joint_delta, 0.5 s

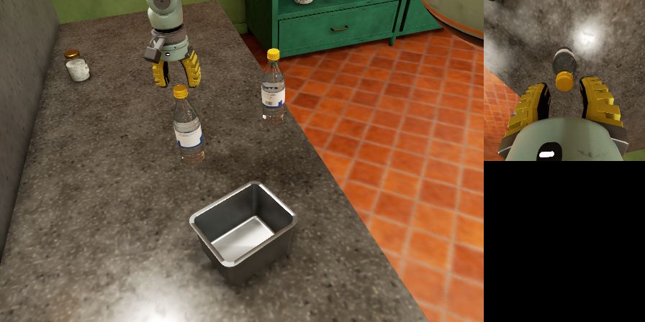R joints -37 27 -24 2 -7 -30 106, 385 449 1007, 1 0 -100, 36 93 0, 46. Torso joints 730. Camera -350 483 1420, 71 -16 -68, -27 -96 -5

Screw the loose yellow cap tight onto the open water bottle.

R494500503500500501500469
